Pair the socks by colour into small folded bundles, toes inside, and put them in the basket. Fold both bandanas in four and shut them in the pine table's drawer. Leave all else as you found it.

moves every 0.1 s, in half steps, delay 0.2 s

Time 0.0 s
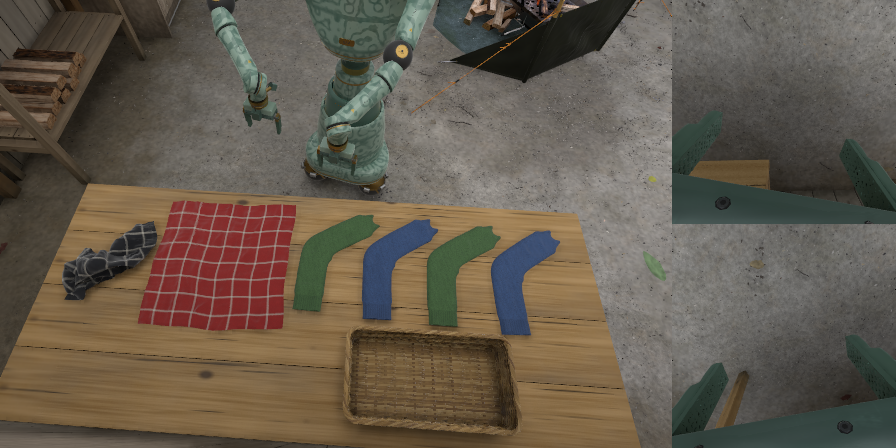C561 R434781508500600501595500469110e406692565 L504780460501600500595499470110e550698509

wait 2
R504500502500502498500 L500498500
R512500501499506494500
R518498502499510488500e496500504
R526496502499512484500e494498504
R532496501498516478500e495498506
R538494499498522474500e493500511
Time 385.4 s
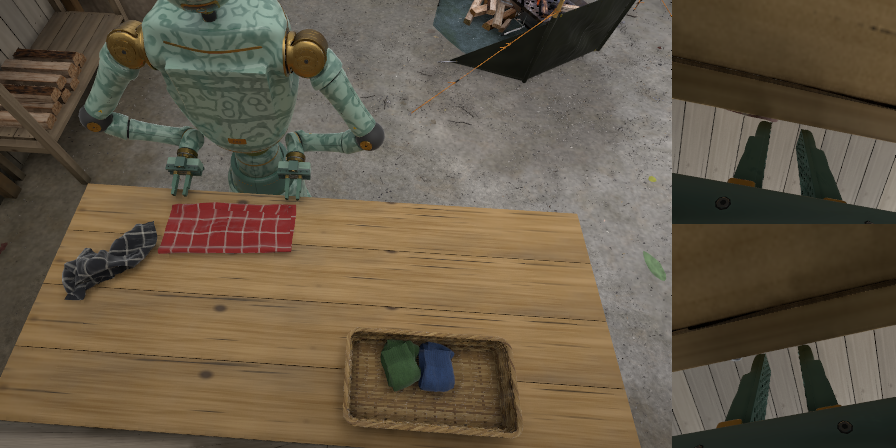C561 R369775427494518402600500494027e311729476 L466775425495519402600500495027e530732463

R501498520 L503496521
R502494514502500500500 L502496514502500500500
R500492510506500499503 L501494508506500499500
R499486506510500500500 L499486506508500499500
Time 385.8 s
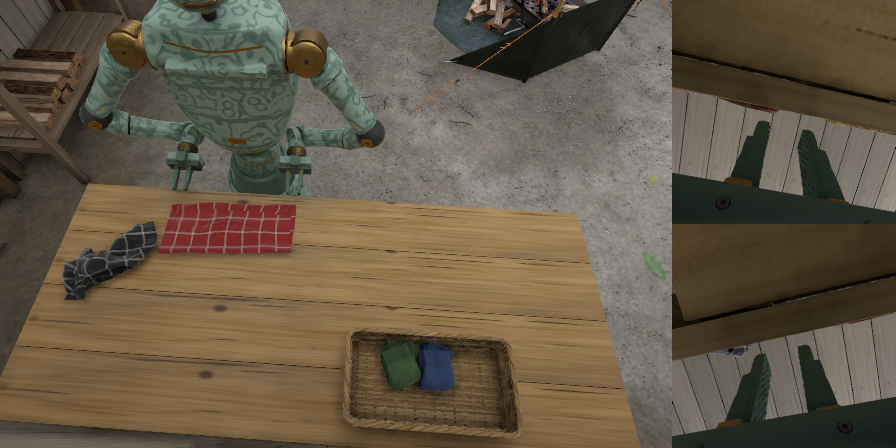C561 R370773432494519402600500494027e310729479 L467774430495520402600500495028e531732466

R499480504512500500500 L499480504510500500500
R501472504510500500500 L501472504510500500500
R501468504510500500500 L501468504511500498500
R499464504510500500500e484476473 L499464504511500498500
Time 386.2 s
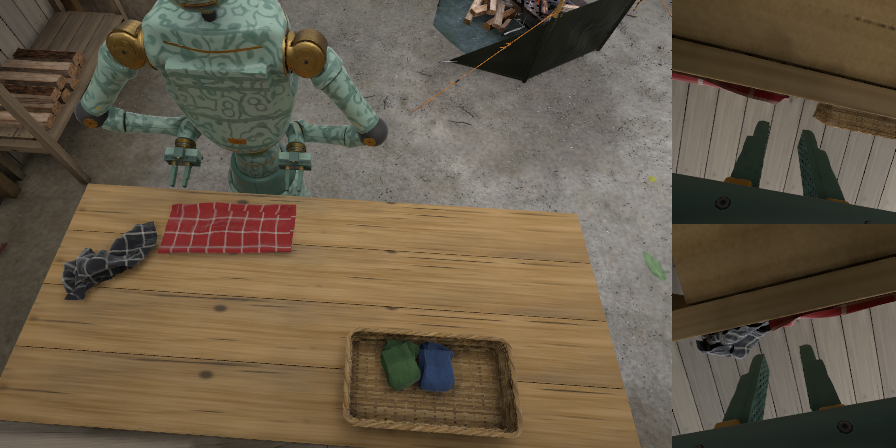C561 R369770433495526404600500494030e308727479 L467770430496526404600500495028e533731466

R499460504510500500500 L499460504510500500500
R501470504 L499470504
R501488504502500500500 L499486504502500500500
hold
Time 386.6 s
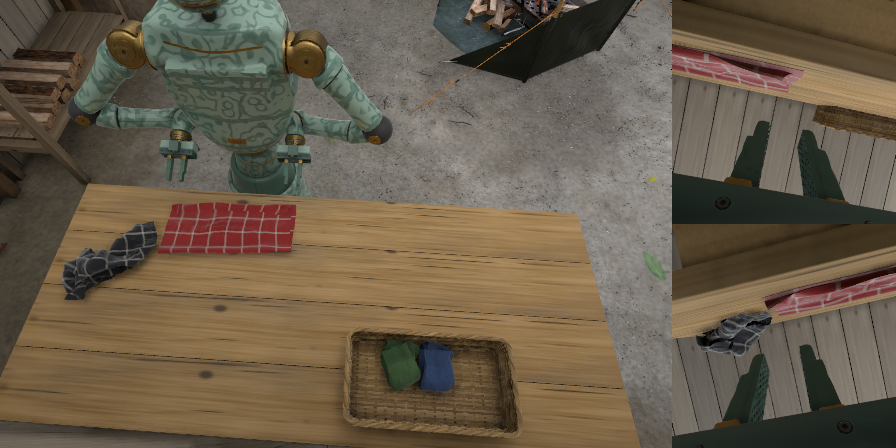C561 R369761433495534406600500494030e304723478 L467761430496534406600500495028e537727466

hold
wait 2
L501504504
R499506504 L501508504
hold
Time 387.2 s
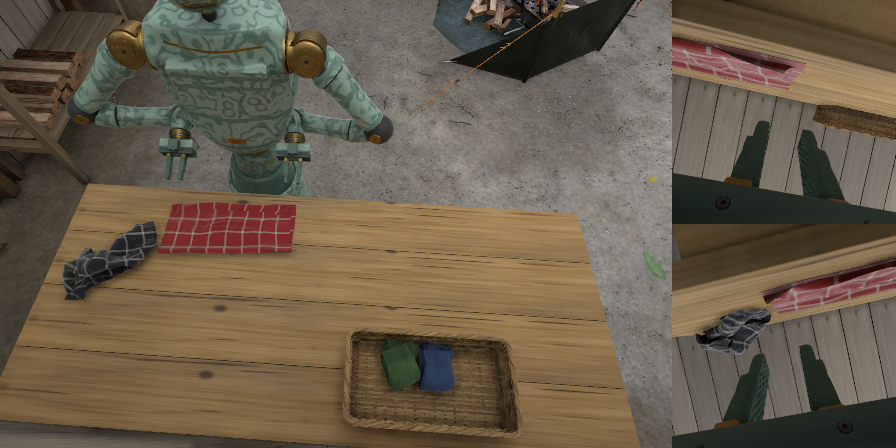C561 R369761433495534406600500494030e304723478 L467761430496534406600500496028e537727466

hold
hold
R501500494510500500500 L500502502502500498500
R500496488520500499500
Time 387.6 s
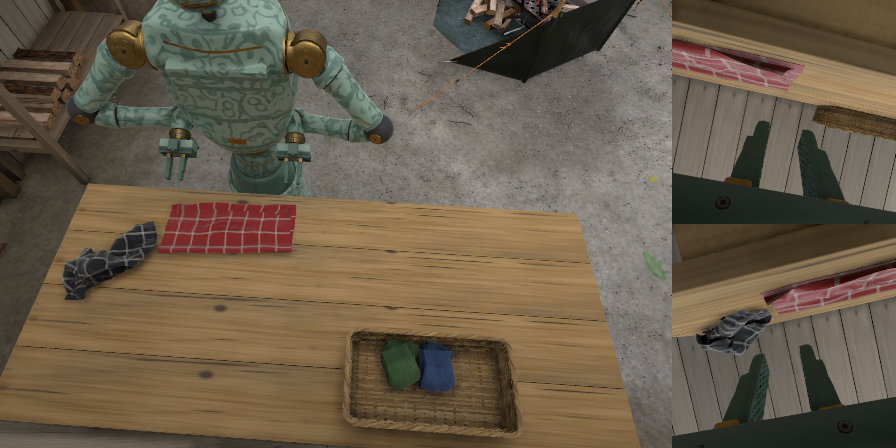C561 R369761433495534406600500494030e304723478 L467761431496534406600500496028e537727466

R502496490516500499500
hold
hold
hold
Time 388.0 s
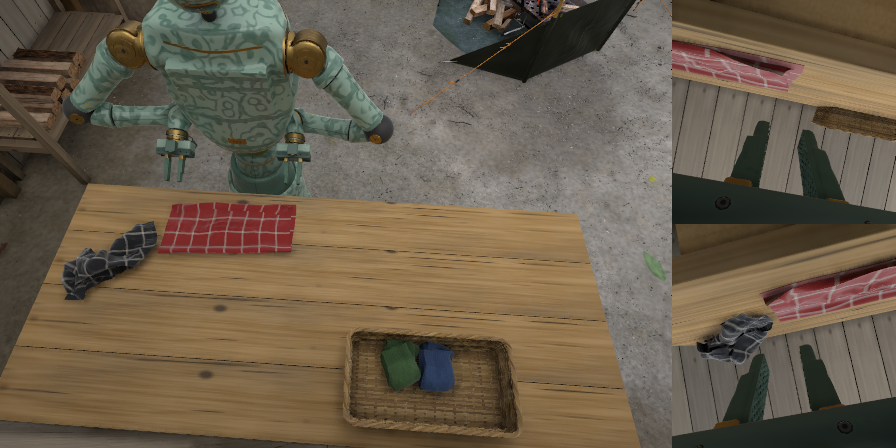C561 R369760431495543410600500494030e303721477 L467761430496535406600499496028e537727466

hold
Le511494508
Le516494535
Le515496545
Le511496544
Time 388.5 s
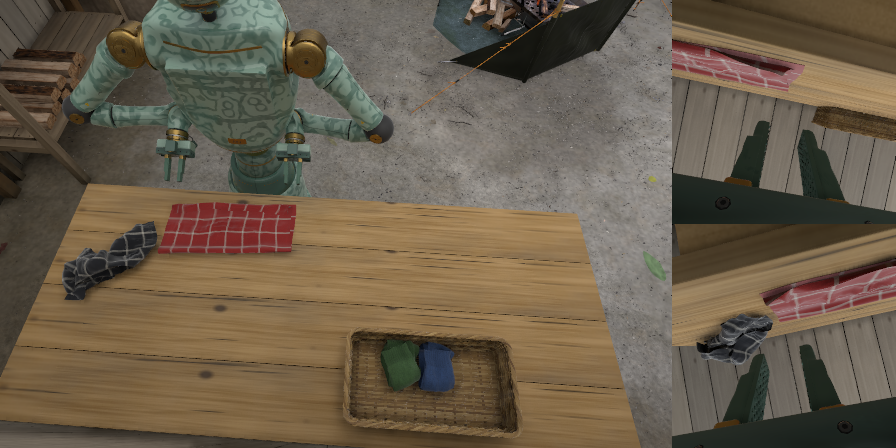C561 R369760431495543410600500494030e303721477 L467761430496535406600499496028e537727468

R499504504 Le508498548
Le504500549
L501504504e499502551
Le495502552
